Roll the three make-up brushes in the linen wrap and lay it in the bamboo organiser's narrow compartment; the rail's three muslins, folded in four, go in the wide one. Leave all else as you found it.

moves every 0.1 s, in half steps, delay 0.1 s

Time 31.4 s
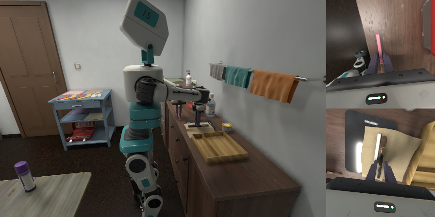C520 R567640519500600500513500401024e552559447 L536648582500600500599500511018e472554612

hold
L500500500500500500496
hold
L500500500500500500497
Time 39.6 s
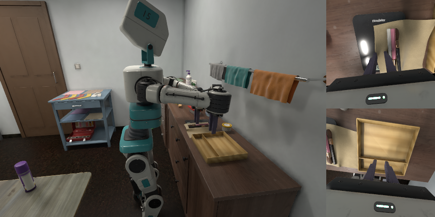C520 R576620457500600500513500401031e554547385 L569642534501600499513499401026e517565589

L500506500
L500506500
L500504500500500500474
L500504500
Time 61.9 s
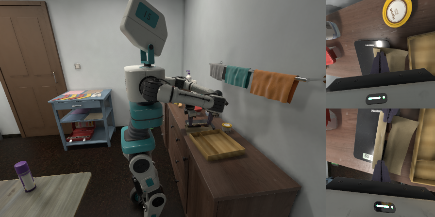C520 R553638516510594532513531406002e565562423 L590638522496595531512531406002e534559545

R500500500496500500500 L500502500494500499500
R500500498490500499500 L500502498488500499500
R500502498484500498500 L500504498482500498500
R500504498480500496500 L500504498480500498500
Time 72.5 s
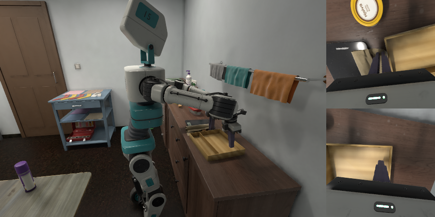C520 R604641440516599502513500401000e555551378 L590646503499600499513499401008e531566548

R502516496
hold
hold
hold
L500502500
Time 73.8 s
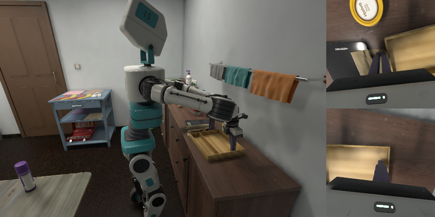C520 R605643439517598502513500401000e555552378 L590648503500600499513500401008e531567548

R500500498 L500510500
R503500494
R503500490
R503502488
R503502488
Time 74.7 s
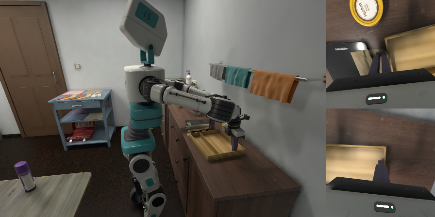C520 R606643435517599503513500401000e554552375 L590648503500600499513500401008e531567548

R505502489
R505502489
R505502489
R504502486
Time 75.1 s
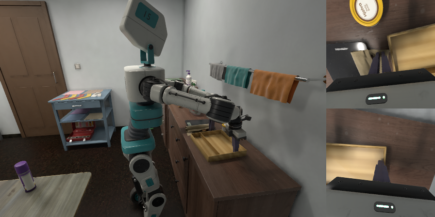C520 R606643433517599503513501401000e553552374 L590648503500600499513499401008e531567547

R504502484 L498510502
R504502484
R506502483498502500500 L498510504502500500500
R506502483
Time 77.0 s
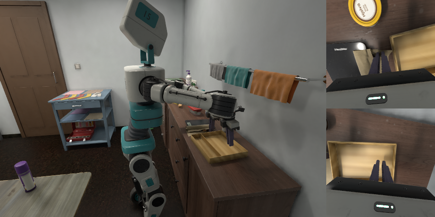C520 R597632444517598501512499401009e556547378 L590648502500600500513500401007e531567547

R446494552500500504503 L499502506
R446496552500500504504 L500498502500500500503
R446498552500500504500 L500494502
R444498552500500504500 L500490500502498500500
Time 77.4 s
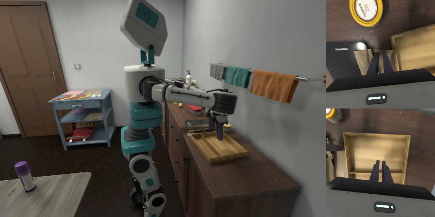C520 R585631455515599500512499401010e560548385 L590647503500600500513500401015e531566548

R444500552 L500492500
R446500550502500504504 L500494500
R448500553
R448500555500500504500
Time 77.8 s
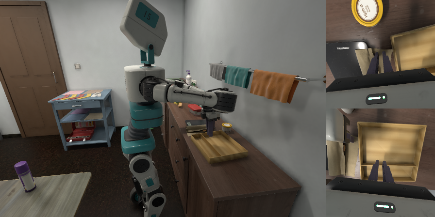C520 R573631467513599501512499401014e563549394 L590646503499600501514501401015e532565548

R449500557e517498562
R453500557500500504500e513502560
R455502559e511506564
R459508560500500500503e507514567
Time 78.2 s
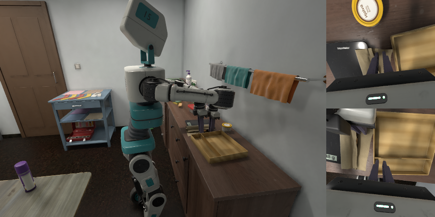C520 R562631480511599500512499401014e567550409 L590645503499600501514501401015e532565548

R461516560e502520569
R465522561e499520566
R473540545e496526550
R483552530
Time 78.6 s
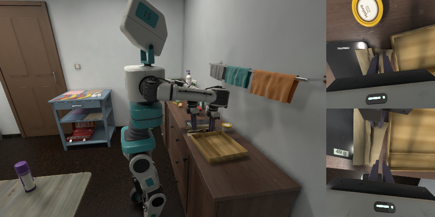C520 R554635493511599500512498401017e566555423 L590646503499600501513501401015e532565548

R492548515
R497534506502498500500
R500518500
hold
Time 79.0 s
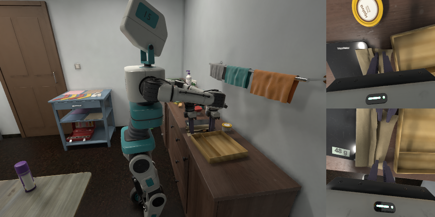C520 R552644496511599500512498401017e565559426 L590646503499600501513501401015e532565548

hold
hold
R498500500 L501500494500502500503
R498502498 L501500488
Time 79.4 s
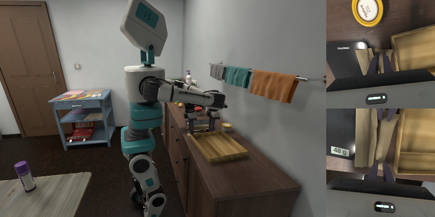C520 R552644496511599500512499401017e565559426 L590646503499600501513501401015e532565547

R498506498502500500500 L500498484
R498506498 L500498484498500500503
R498506498 L500502484
R498506500 L500506486
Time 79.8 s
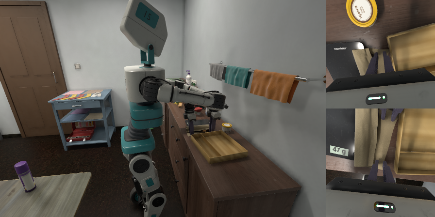C520 R552646495511599501512500401017e565560425 L590646499499600500513500401019e532566545

R498504500 L501506490
R498502498502500500500 L502506496
L500504500
hold
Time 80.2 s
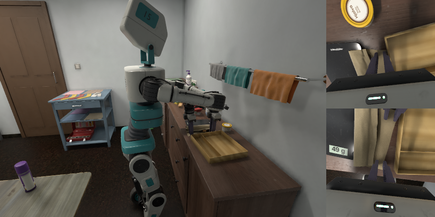C520 R552646495511599502512501401017e565560424 L590647498499600500512500401019e532566543

hold
hold
R500504502 L500502500
R500506502 L500504500
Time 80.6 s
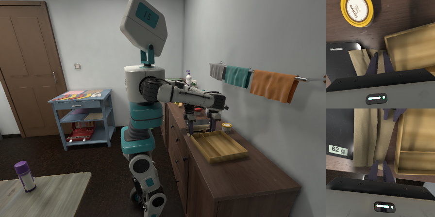C520 R552647495511599502512501401017e565561424 L590647498499600500513500401019e532566543

R500506500 L500506500
R500504498
R500506500 L500504500
R500506500500500500492 L500504500500500500491
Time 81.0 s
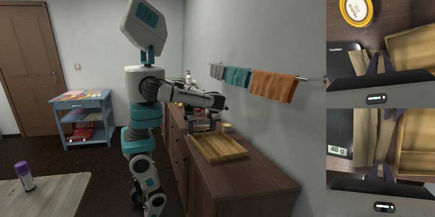C520 R552648495511599502512501401017e565561424 L590648498500600500513500401019e532566543

R500506500500500502491 L500506500500500500491
R502506500500500502491 L500506500500500500491
R502506498500500500495 L500504500
hold
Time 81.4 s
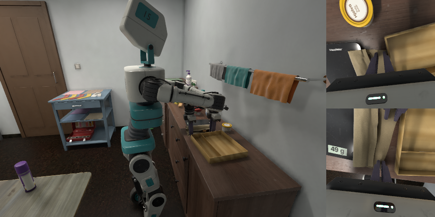C520 R552648495510599502513501401002e565561424 L590648498500600500512500401009e532567543

R500506498 L500504502500500500495
L500506502500500500495
hold
L500504502
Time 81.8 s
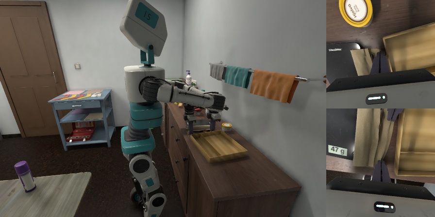C520 R552647495510599502513501401002e565561424 L590648497500600499512499401002e532567543

hold
hold
R500504498
hold
R500506498
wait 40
R500502498 L500498502
R500494498 L500492502
R498486500498500500500 L502484502
R498480502498500500500 L500480502
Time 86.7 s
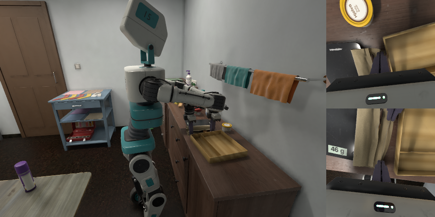C520 R552647495510599502513501401002e565560424 L590646498500600500512500401002e532566544

R498480504 L500478500
R500480502 L500478500502498500500
R500480502 L500478500
R498480502 L500478500
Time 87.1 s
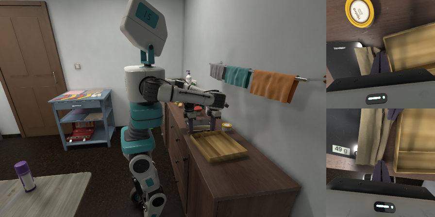C520 R551642496510599501513500401002e566558425 L590642498500600500513500401002e533563545

R498480504 L500478502
R500480504 L502480504
R500480504 L501480506
R500480504 L499480506
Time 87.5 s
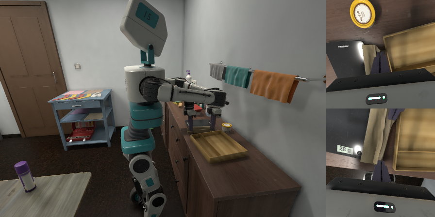C520 R551637496511599501513500401002e566556425 L590637498500600500513500401002e533561546

R500486504 L500484504
R500490502 L500490500
hold
L500498500
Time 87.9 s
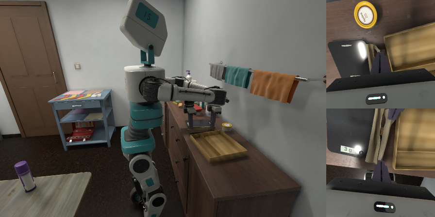C520 R551634497510599501513500401002e566554426 L590634499500600501513501401002e533560547

hold
hold
R500504496 L500504498
R501506490 L501508494
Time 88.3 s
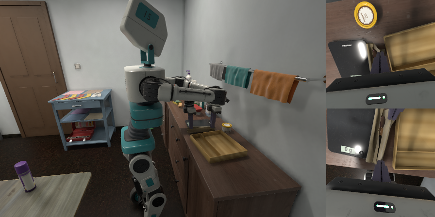C520 R551634497510599501513500401002e566554425 L590634499500600500513501401002e533560547

R502510484 L501512492
R502512482 L501512494
R502514482 L500514496
R502514484 L500514498
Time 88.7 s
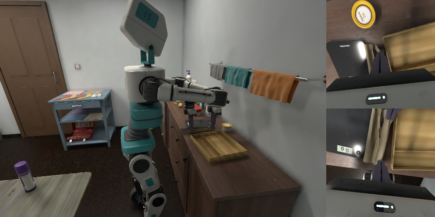C520 R552637493510599501513500401002e566555422 L590636498500600501513501401002e533561545

R502516486 L500514498
R502518486498500500500 L500514498
R501514490 L500512500
R501508494 L500508500
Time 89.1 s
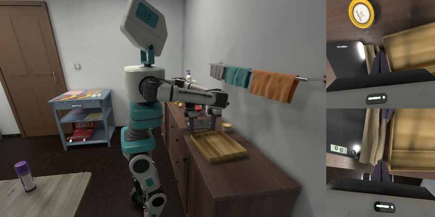C520 R552640490510599500513499401002e566557420 L590639497500600500513501401002e533562544

R500504498
hold
hold
R500500500 L502500502
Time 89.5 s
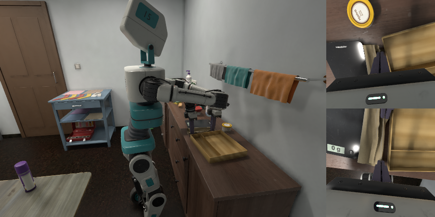C520 R552641490510599500513499401002e566557420 L590640497500600501513501401002e533563544

hold
hold
L500500500
hold
R500496504 L500496502
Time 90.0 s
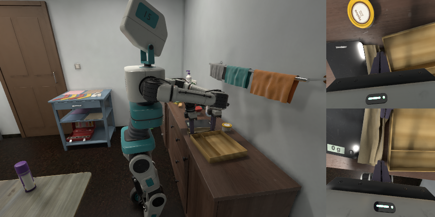C520 R552641490511599500513499401002e566557420 L590640497500600500513501401002e533563544

R499490508 L500490504
R499486510 L501488506
R497486512 L501488508
R496490518 L499490512
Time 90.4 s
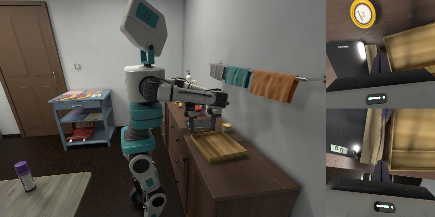C520 R552639492511599500513499401002e566556421 L590638499500600500513500401002e533562546

R496494522 L498494516
R498498522 L500498518
R498500522 L500498516
R498500522 L498498516
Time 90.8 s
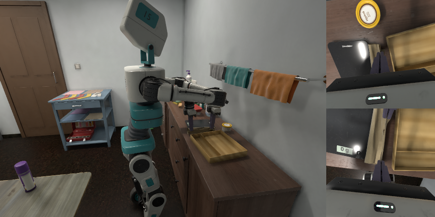C520 R551638497511599500513499401002e566556426 L590637502500600500513501401002e533561549

R498500522 L498500518
R496500522 L498500518
R496500522 L498502518
R498502522 L498502516
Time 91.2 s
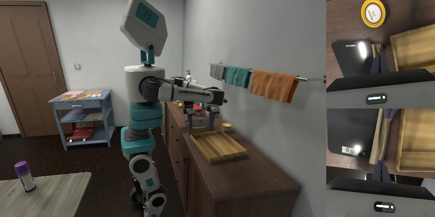C520 R551638502511599500513499401002e565556431 L590637506500600500513501401002e532561553

R498504520 L498504516
R496506520 L500506516
R498508522 L500506516
R498508522 L498506516
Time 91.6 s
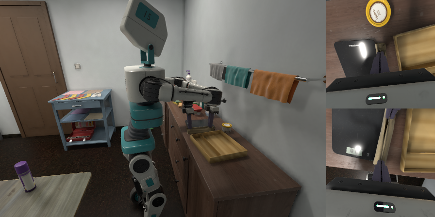C520 R550639506511599500513499401002e564558436 L589638510500600500513500401002e531562556

R496508520 L498508516
R496506516 L499506512
R497504510 L499504508
hold
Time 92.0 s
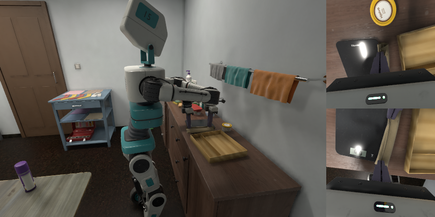C520 R550640510511599500513499401002e563558439 L589639512500600500513500401002e530562558

R500502502
hold
hold
R499494494 L502496496
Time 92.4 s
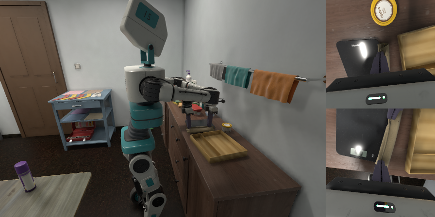C520 R550641510511599500513499401002e563559439 L589639512500600500513501401002e530562558

R501488488 L503490490
R502484482 L504488486
R502484478 L502488482
R505488476 L502490480
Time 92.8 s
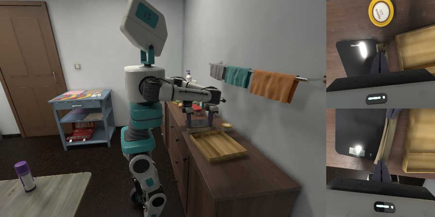C520 R550638506511599501513499401002e564557435 L589637510500600500513501401002e531561556

R505490474 L504492480
R503494474 L504496478
R503500472 L503498476
R503502472 L502500478
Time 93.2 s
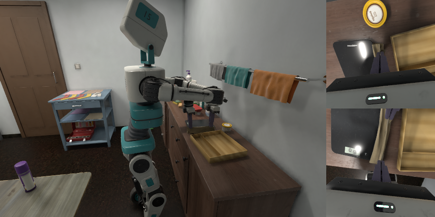C520 R551636501511599501513499401002e566556430 L590636505500600500513501401002e532561552

R505502472 L504500478
R505502472 L504502478
R503506474 L504504478
R503512476 L502510482
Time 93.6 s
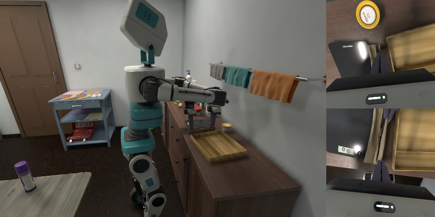C520 R552637495511599501513499401002e566555424 L591636500500600501513501401002e533561547

R500516480 L502514484
R502514486 L501512490
R501510492 L501508494
R500506496
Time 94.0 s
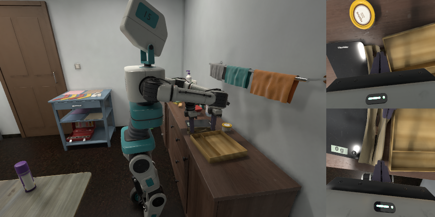C520 R552640491511599501513499401002e566557421 L591639497500600501513501401002e533562544

L500502500
hold
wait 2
R500494498 L502496498
R498490498 L502490496
